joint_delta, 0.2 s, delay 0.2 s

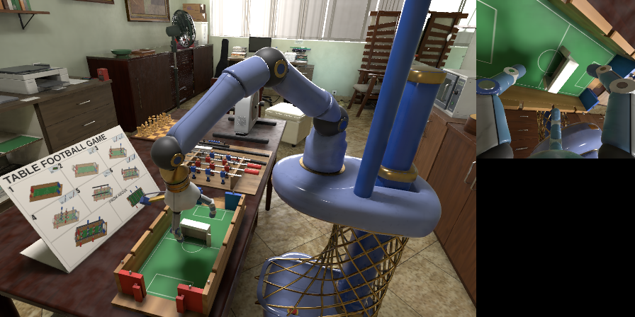R joints -48 51 6 75 -15 69 150, 411 372 121, -1 -29 -96, -1 -96 29, 107, tips 0 -61 147, 54 31 147, -54 31 147. Torso joints 537. Base. Camera 130 911 620, 23 -86 -45, -96 -27 3

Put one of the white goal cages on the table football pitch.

R627366551746569236411470t500509500i484490500m516490500 B500500500
